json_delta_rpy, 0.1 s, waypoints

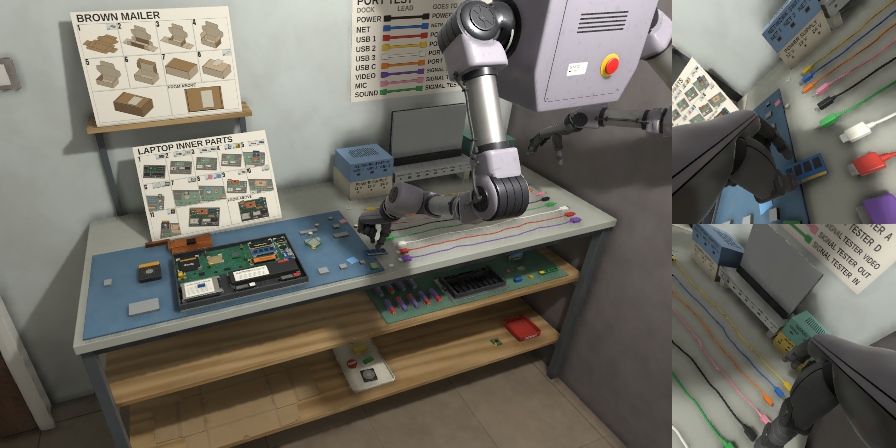R 320 -370 173, 0 0 -100, 97 25 0, 96, tips 15 -12 123, 26 105 124, 5 106 125, -16 106 122, -40 102 103. L 222 321 43, -2 12 -99, -98 -18 -1, 9, tips 15 -30 124, 22 -64 126, 5 -43 75, -11 -40 66, -27 -38 59. Base. Camera -831 858 814, 80 -31 -52, -36 -93 0

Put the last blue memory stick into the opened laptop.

{"right": {"position": {"x": -0.3, "y": 0.3, "z": 0.1}, "rotation": {"roll": 0.2, "pitch": -0.1, "yaw": 0.0}, "thumb": {"thumb_x": 0.0, "thumb_y": 0.1, "thumb_z": 0.0}, "index": {"index_x": 0.0, "index_y": -0.1, "index_z": 0.0}, "middle": {"middle_x": 0.0, "middle_y": -0.1, "middle_z": 0.0}, "ring": {"ring_x": 0.0, "ring_y": -0.1, "ring_z": 0.0}}, "left": {"position": {"x": 0.6, "y": -5.1, "z": -12.8}, "rotation": {"roll": -0.3, "pitch": 0.6, "yaw": -0.7}, "thumb": {"thumb_x": 0.0, "thumb_y": 0.1, "thumb_z": 0.0}, "index": {"index_x": 0.0, "index_y": -0.4, "index_z": 0.2}, "middle": {"middle_x": 0.0, "middle_y": 0.0, "middle_z": -0.8}, "ring": {"ring_x": -0.1, "ring_y": 0.0, "ring_z": -0.5}, "little": {"little_x": 0.0, "little_y": 0.0, "little_z": 0.1}}, "base": {"forward": 0.1, "left": 0.7, "turn_left": 0.0}}
